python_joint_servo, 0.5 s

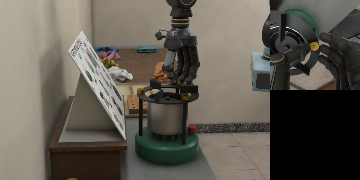R joints -59 16 -17 123 7 42 158, 427 354 1040, 0 0 -100, -50 -86 0, 18, tips 0 -22 176, 30 18 177, 0 20 178, -30 18 178. Torso joints 522. Base. Camera 241 1598 1369, 25 -92 -29, -96 -27 0
arm.servo_j([-1.025, 0.275, -0.292, 2.150, 0.118, 0.735, 2.753])
arm.gripper.move(0.018)
arm.move_thumb(0.000, -0.022, 0.176)
arm.move_index(0.030, 0.018, 0.177)
arm.move_middle(0.000, 0.020, 0.178)
arm.move_ring(-0.030, 0.018, 0.178)
torso.move(0.522)
base.move(0.000, 0.000, 0.000)

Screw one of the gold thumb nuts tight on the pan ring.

arm.servo_j([-0.896, 0.267, -0.145, 2.146, 0.050, 0.736, 2.034])
arm.gripper.move(0.031)
arm.move_thumb(0.000, -0.028, 0.175)
arm.move_index(0.030, 0.026, 0.178)
arm.move_middle(0.000, 0.026, 0.178)
arm.move_ring(-0.030, 0.026, 0.178)
